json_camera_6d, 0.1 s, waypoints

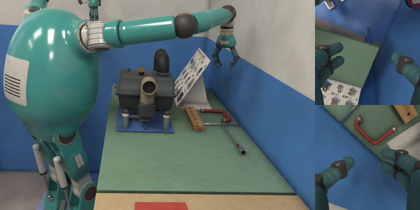R 313 -186 1534, 5 88 46, -82 -23 53, 40, tips 0 -29 145, 12 28 146, -12 28 146. L -367 -459 1879, -7 94 32, -34 -33 88, 72, tips 0 45 146, 12 -44 147, -12 -44 147. Base. Camera 572, 7 -94 -32
{"right": {"position": [0.313, -0.186, 1.534], "rotation": [-0.577, 0.407, -0.708, -0.815, -0.231, 0.531], "gripper": 0.040, "thumb": [0.000, -0.029, 0.145], "index": [0.012, 0.028, 0.146], "middle": [-0.012, 0.028, 0.146]}, "left": {"position": [-0.367, -0.459, 1.879], "rotation": [-0.938, 0.045, -0.344, -0.339, -0.329, 0.881], "gripper": 0.072, "thumb": [0.000, 0.045, 0.146], "index": [0.012, -0.044, 0.147], "middle": [-0.012, -0.044, 0.147]}, "base": [0.000, 0.000, 0.000]}

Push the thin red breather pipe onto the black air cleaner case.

{"right": {"position": [0.347, -0.062, 1.569], "rotation": [-0.628, 0.426, -0.652, -0.774, -0.252, 0.581], "gripper": 0.041, "thumb": [0.000, -0.030, 0.146], "index": [0.012, 0.029, 0.146], "middle": [-0.012, 0.029, 0.146]}, "left": {"position": [-0.366, -0.459, 1.879], "rotation": [-0.940, 0.044, -0.337, -0.332, -0.329, 0.884], "gripper": 0.072, "thumb": [0.000, 0.046, 0.145], "index": [0.012, -0.045, 0.147], "middle": [-0.012, -0.045, 0.147]}, "base": [0.000, 0.000, 0.000]}
